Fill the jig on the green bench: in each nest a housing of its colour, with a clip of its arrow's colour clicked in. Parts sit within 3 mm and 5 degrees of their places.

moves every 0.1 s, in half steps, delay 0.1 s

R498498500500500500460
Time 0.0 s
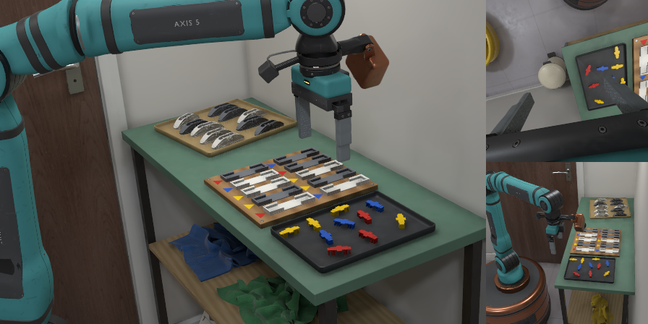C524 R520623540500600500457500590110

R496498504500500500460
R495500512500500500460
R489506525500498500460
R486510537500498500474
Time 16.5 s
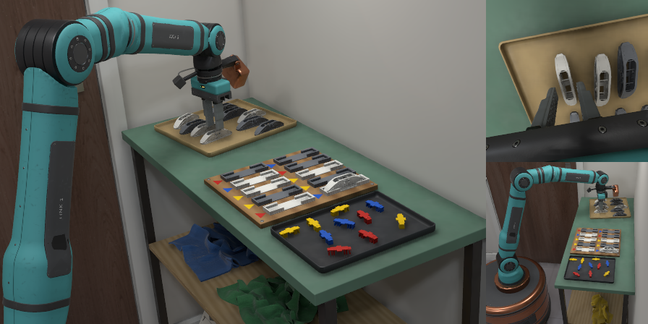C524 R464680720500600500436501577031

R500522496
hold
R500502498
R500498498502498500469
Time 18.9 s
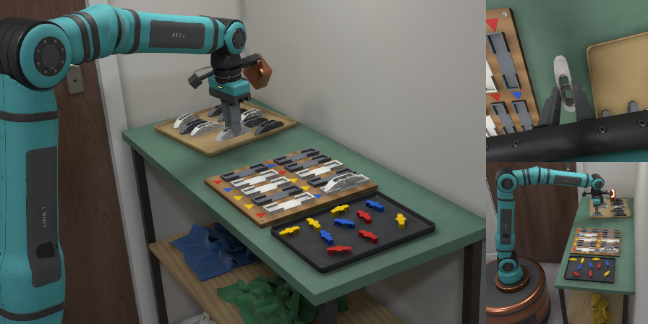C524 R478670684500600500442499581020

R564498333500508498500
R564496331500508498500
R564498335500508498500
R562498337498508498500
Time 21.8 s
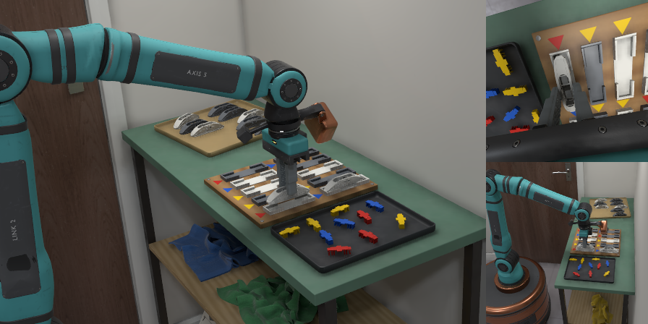C524 R506678613500600500453500588020

R498520500
R498512500500500500511
hold
hold
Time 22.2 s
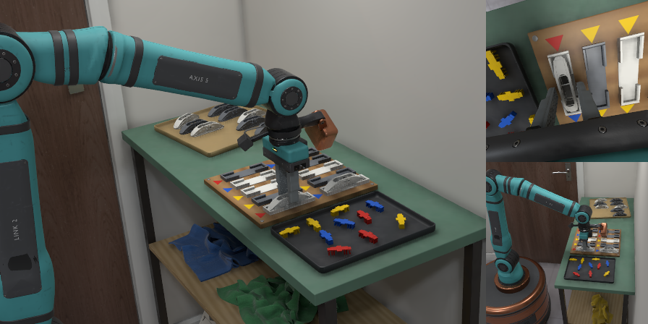C524 R506682613500600500453500588031

hold
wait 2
R498482502
R496468506
R491456518
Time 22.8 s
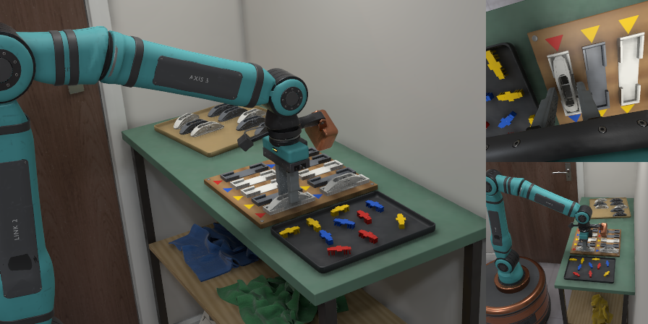C524 R506681613500600500453500588031

R484456533500498500500
R474462551
R467470568500496500500
R460480584500496500500
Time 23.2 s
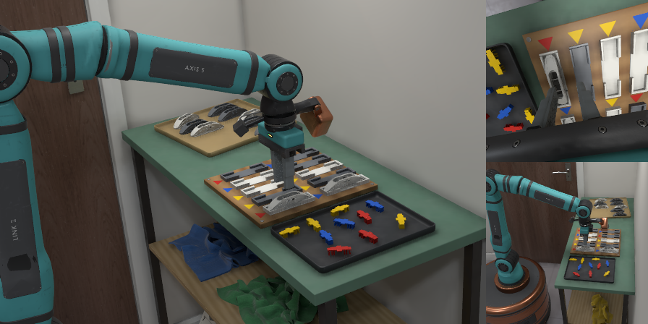C524 R503675618500600500452500588031

R455488598500494500500
R447496613
R442498623500496500500
R438498633502496500500
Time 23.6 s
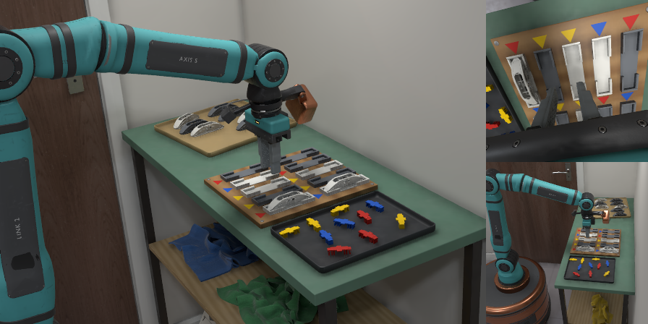C524 R497673634500600499450500586031

R435496641502494500500
R431496649502494500500
R427498654502494500500
R425498658502494500500
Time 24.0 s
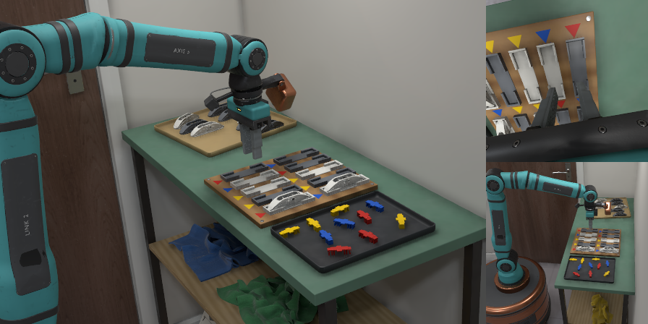C524 R487673656500600499447501585031

R426498662
R426498662500494502500
R426498662500494502500
R426498660
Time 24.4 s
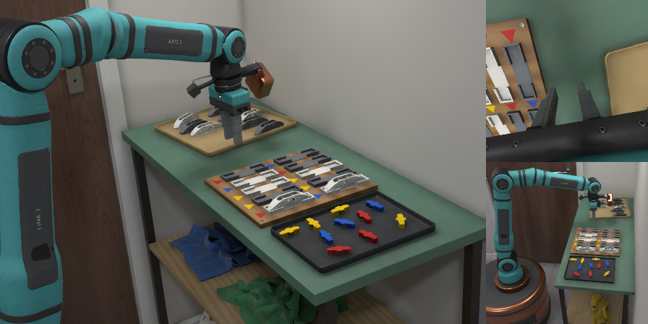C524 R475673681500600499445501583031

R427498658502494500500
R429498652
R433498645502494500500
R436498637
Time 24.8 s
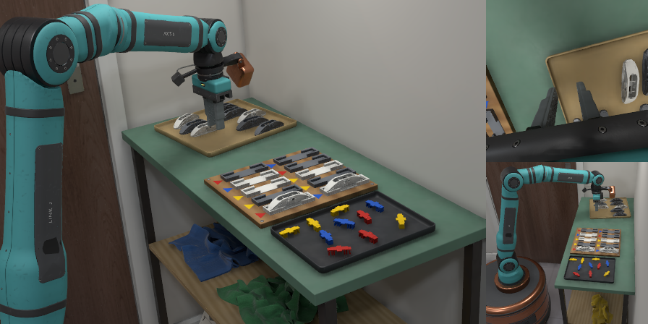C524 R464673706501600499442501582031

R442500627502494502500
R447508617
R451516604502496502500
R458524590502496500500
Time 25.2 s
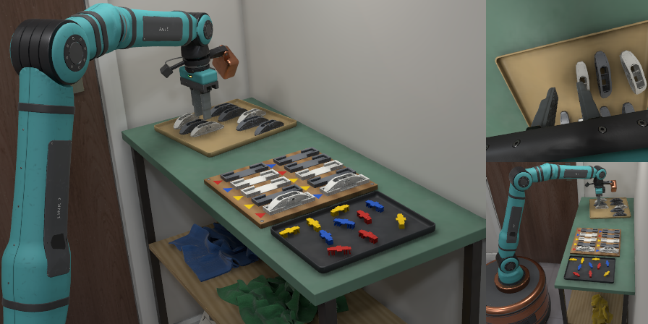C524 R455674726500600499440501580031

R463526574
R473524555
R480518539500498500500
R489510523
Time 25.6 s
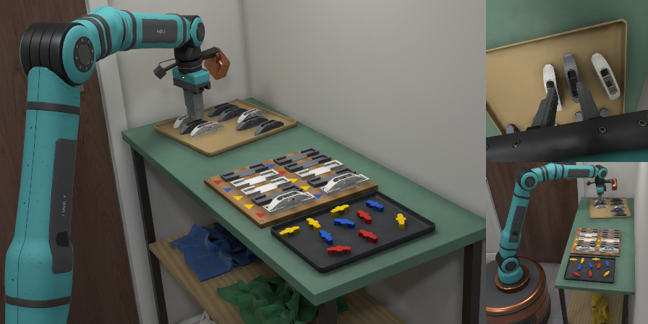C524 R450679738500600500439500579031

hold
hold
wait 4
R500496496
hold
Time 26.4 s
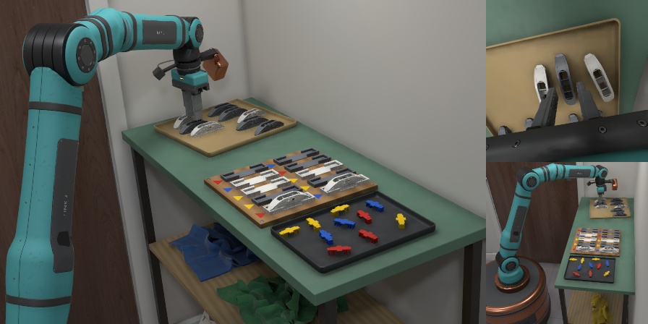C524 R449680740500600500438501579031

hold
R500504496
R500512496
R500522496
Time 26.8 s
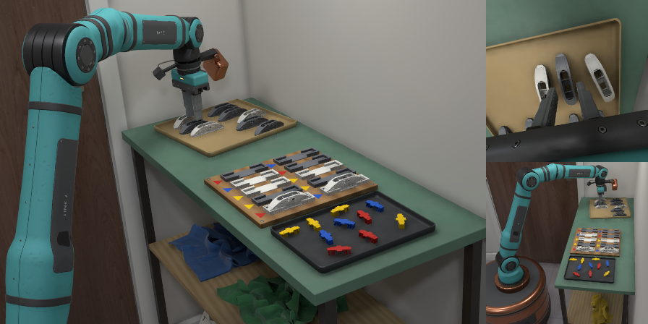C524 R449680740500600500438501579031

R498528498
R498522498
hold
hold
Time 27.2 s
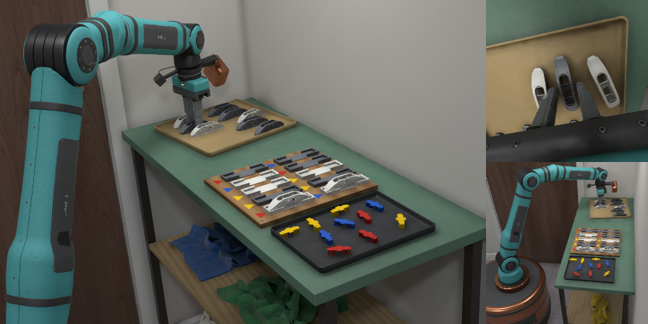C524 R449684740500600499438501579031

R500496498502500500469
R500496498
hold
hold
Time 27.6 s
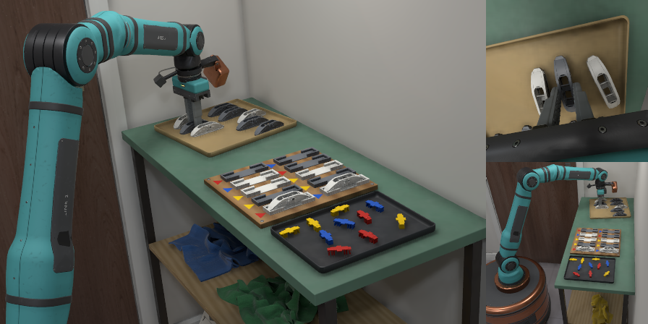C524 R449684740500600500438500579020

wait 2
R500472498
R500448496
R506428490
R511428481
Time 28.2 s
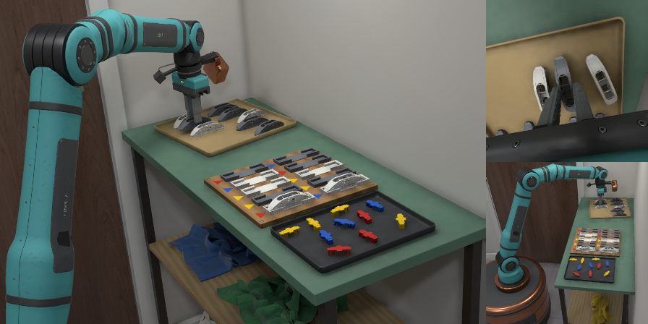C524 R449681740500600500438500579020

R523440469500502500500
R534452456
R547468442500504500500
R559482427500504500500
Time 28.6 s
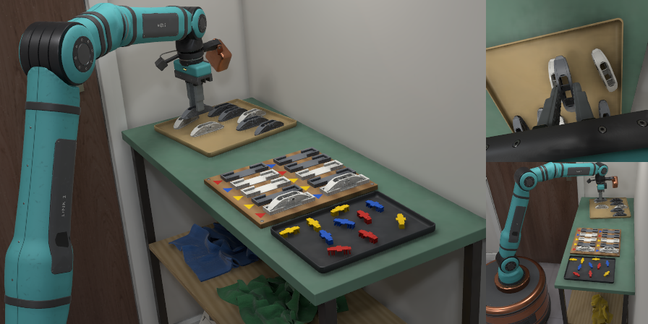C524 R453672736500600500439500579020

R568492415500506500500
R576494404
R583494396500506500500
R591496388
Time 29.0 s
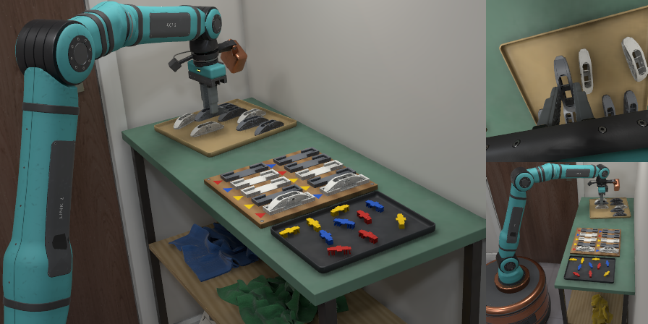C524 R463670723500600500441499581020

R596496381498506498500
R600498375498506498500
R604498371498506498500
R606498367500506500500
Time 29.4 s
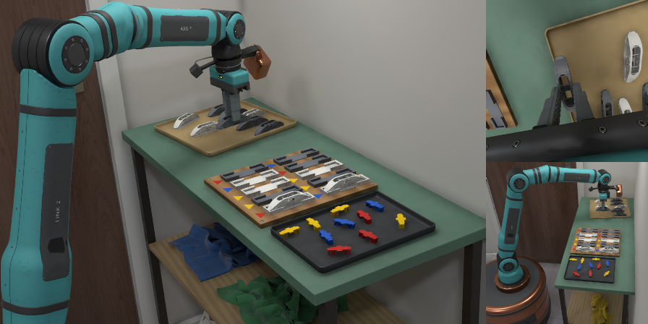C524 R478670705500600500444500583020

R608498365500506500500
R610496365500506500500
R608496367500506498500
R606498369498506498500
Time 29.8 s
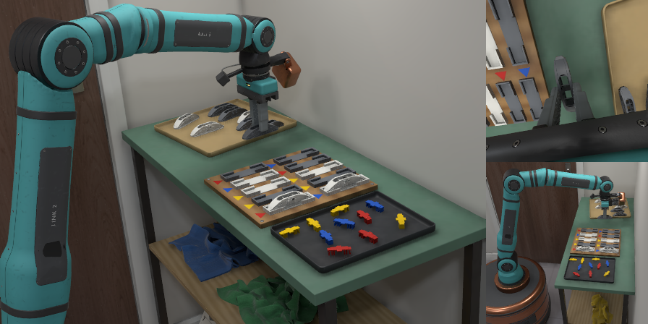C524 R495670684499600500446499584020

R602496373
R600496377498506498500
R595498383
R589500392500506500500
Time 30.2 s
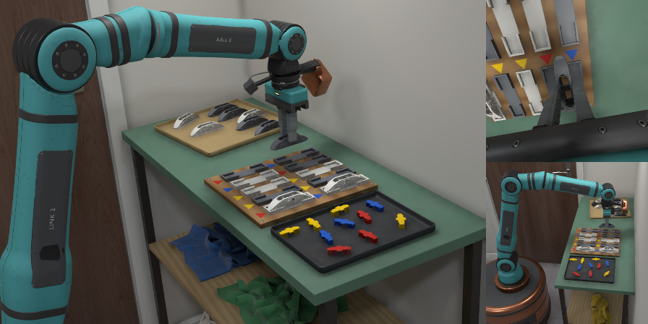C524 R512670664500600500449500586020

R579508402
R572514410500504500500
R562522423500504498500
R553524433
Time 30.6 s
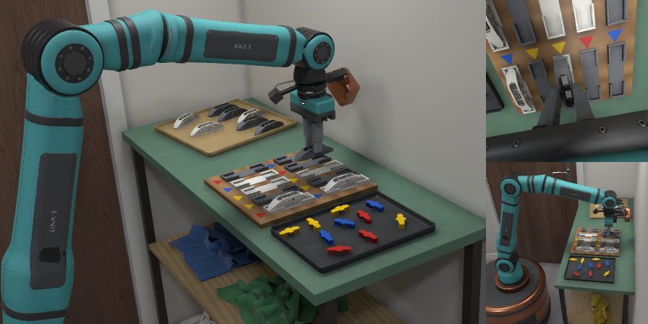C524 R524672649499600500451499587020

R540522450
R526518465500502500500
R515512479
hold
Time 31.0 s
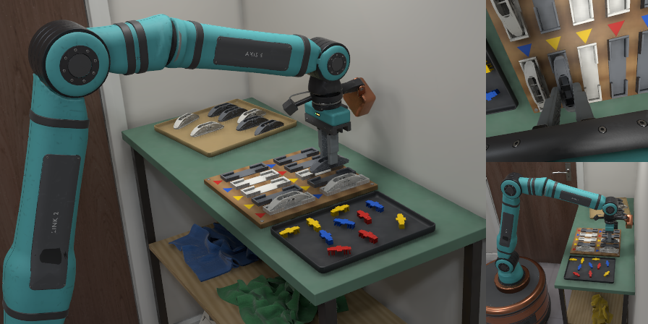C524 R531676641500600500452500588020

R502500496
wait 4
R496498500
hold
hold
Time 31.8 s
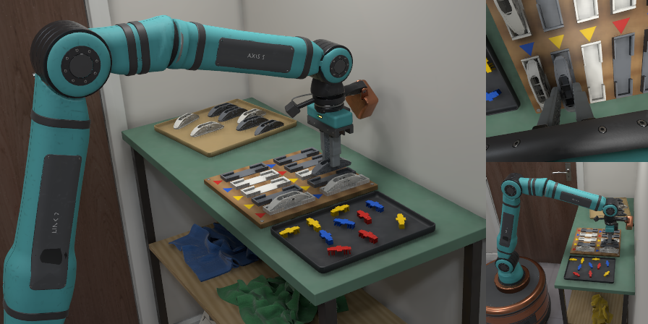C524 R531676641500600500453500588020

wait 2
R500510500
R500520500
R500528500
R498528498
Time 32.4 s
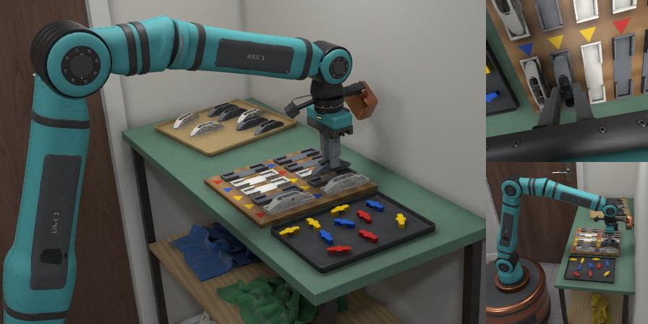C524 R531678641500600500453500588020

R498520498
R498512498500500498511
hold
hold
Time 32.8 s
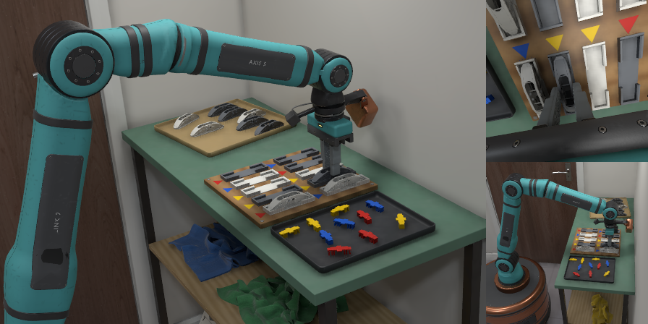C524 R531682641500600500453500588023

hold
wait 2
R498482502
R494468506
R489456519500498500500
